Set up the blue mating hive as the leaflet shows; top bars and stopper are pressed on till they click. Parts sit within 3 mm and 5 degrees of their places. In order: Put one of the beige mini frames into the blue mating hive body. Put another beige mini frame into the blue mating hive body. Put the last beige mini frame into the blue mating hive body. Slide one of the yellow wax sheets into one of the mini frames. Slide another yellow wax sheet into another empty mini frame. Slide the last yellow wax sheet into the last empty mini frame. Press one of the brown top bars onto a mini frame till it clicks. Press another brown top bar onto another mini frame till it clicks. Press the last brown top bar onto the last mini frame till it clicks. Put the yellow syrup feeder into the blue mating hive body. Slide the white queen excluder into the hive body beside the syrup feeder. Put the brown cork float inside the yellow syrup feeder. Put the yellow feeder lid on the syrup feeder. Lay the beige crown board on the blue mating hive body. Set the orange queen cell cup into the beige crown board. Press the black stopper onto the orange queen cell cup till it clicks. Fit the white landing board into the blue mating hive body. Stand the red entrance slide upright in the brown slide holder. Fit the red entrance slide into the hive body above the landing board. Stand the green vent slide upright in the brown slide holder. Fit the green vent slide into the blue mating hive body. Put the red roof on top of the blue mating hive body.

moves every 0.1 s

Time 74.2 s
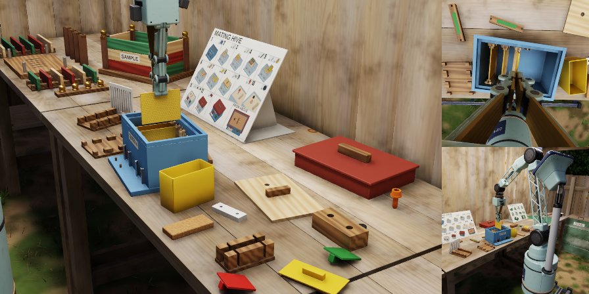C522 R459604611501600500540499408002e373450570

R500501500
R500503500
R500505500501500500500
R500506499
R500506499
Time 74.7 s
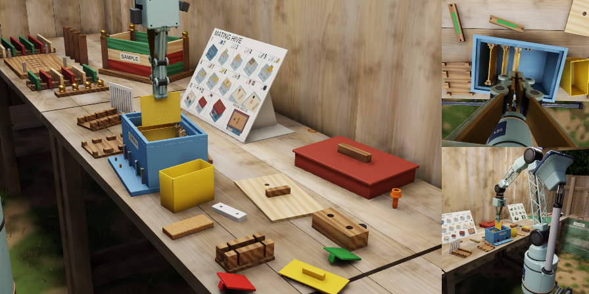C522 R459606611500600501539500408002e374450570

R500506500
R500505500
R500505500
R500505500
R500506501
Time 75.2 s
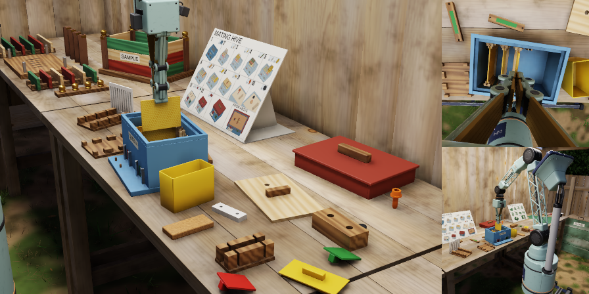C522 R459609610500600501539500408002e375450570

R500505501
R500505500
R500505500
R500506500
R500506500
